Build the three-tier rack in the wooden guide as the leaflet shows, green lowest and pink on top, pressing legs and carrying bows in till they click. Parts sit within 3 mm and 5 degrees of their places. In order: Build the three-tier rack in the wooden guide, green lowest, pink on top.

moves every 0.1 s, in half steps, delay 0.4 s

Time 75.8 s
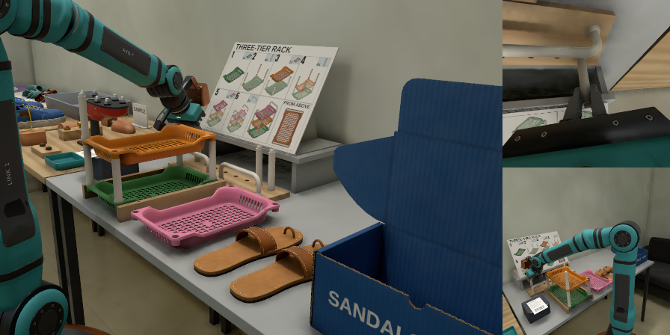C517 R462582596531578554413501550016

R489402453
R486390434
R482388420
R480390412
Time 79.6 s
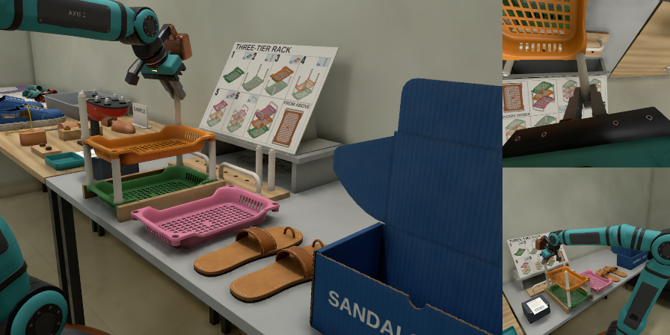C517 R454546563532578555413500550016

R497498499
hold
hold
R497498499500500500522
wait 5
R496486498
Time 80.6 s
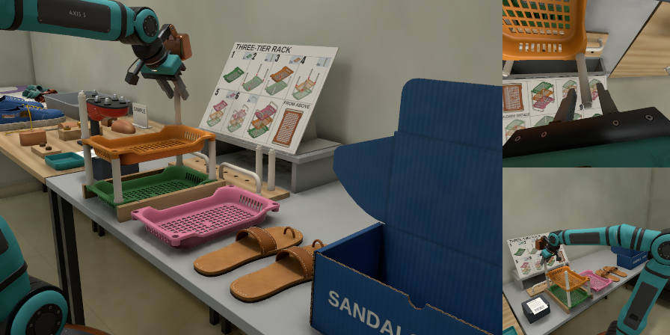C517 R453546563532578554413500550038

R493470492
R488450479500502500500
R485440467
R501450453498506501500
R526468445497508502500
R563502442495512503500
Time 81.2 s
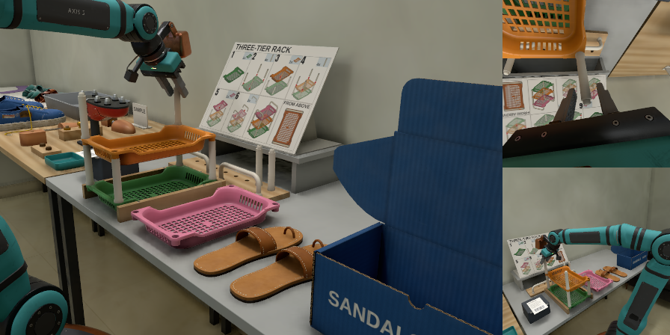C517 R453544563532578554413500550038

R592530444493514504497
R611552451493516504500
R618562458493516504500
R621568460493516505500
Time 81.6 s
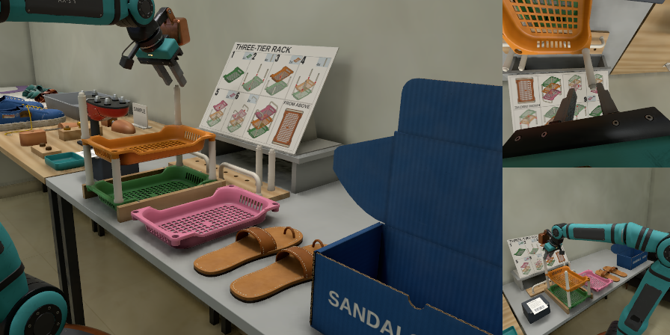C517 R454537555533578553415500553038

R621570462492516503497
R619572465492516503500
R618576468492516503500
R612578472494514502500
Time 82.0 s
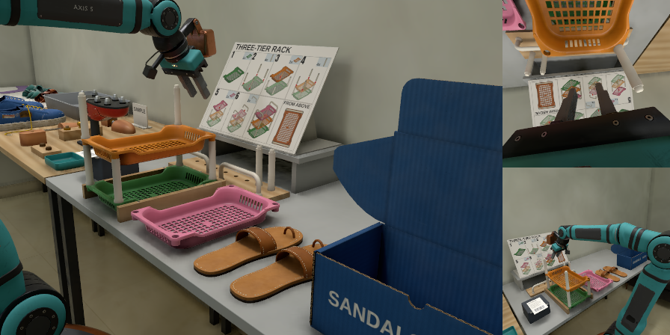C517 R472545547534581547420499559035

R605578475494512502500
R585568480496510501500
R563554485
R536534491
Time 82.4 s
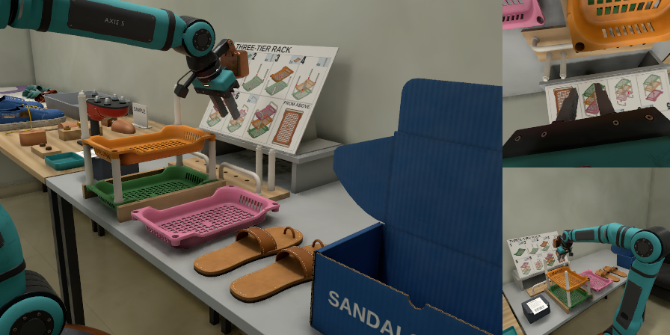C517 R492557542536584541425499566032

hold
hold
hold
hold
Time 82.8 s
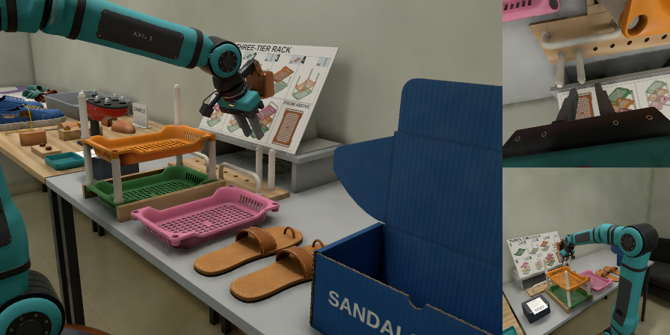C517 R505568539536585538428500570032

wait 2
R501516504
R504534507
R507552510
R508554509
R507550507
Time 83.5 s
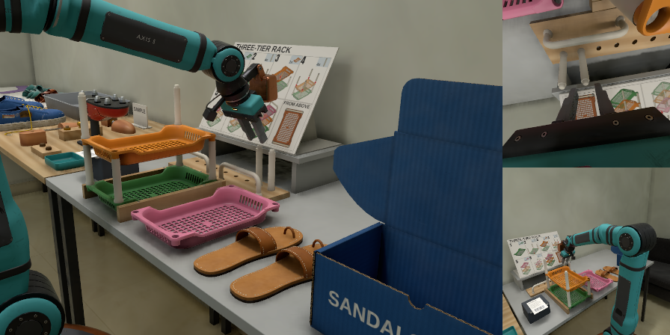C517 R507569539537585537429500570032

R506542506
R503526503500502500500
hold
hold
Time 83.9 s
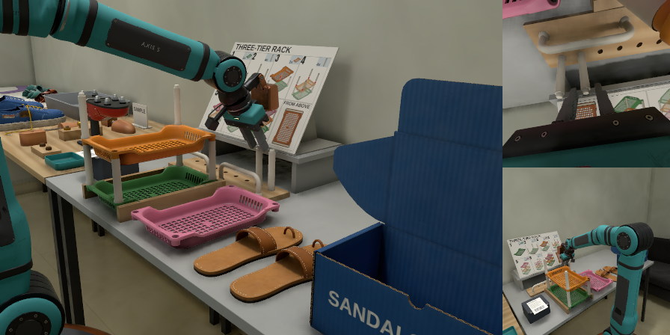C517 R508576540537585537429500570032

hold
hold
R500498500500500500468
hold
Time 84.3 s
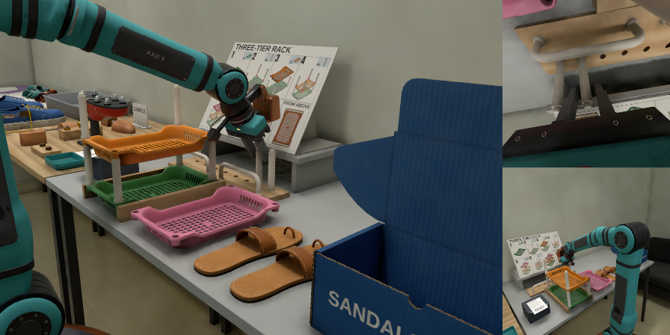C517 R509582541537585537429500571032

hold
hold
hold
hold
R497490500
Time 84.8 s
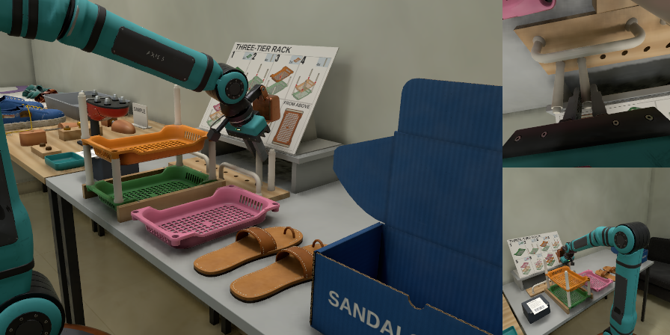C517 R509582541537585537429500571016

R497482500
R499472499
R497464497
R487444496
R476422496
R458402492500502500500
